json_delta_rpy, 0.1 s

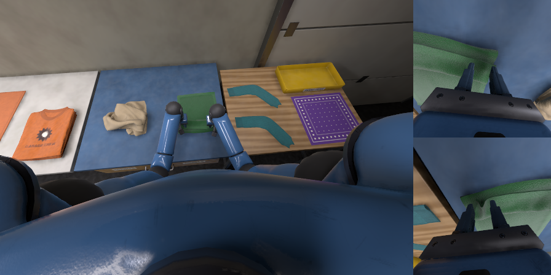R 489 -93 851, 20 0 -98, 1 100 0, 36. L 510 108 845, 13 0 -99, 0 100 0, 36. Base. Head -6 67. Camera 88 -6 1620, 38 -4 -92, -11 -99 0

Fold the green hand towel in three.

{"right": {"position": {"x": -0.3, "y": 0.0, "z": -4.6}}, "left": {"position": {"x": -0.4, "y": 0.0, "z": -5.6}}}
